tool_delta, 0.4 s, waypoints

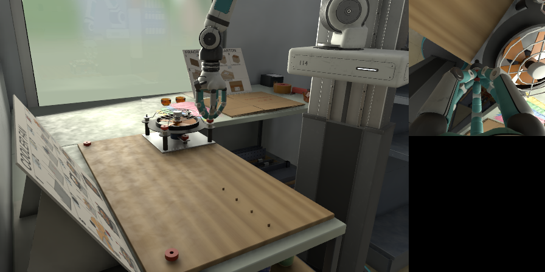R 23 301 1082, 0 100 0, -17 0 98, 12, tips 0 -14 147, 14 -5 147, 8 11 147, -9 11 146, -14 -4 147. Base. Camera 1243, 0 33 94, 100 -1 0

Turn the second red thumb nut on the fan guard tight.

R500500500500500401500t500500500i500500500m499500500r500500500l501500500 B500500500
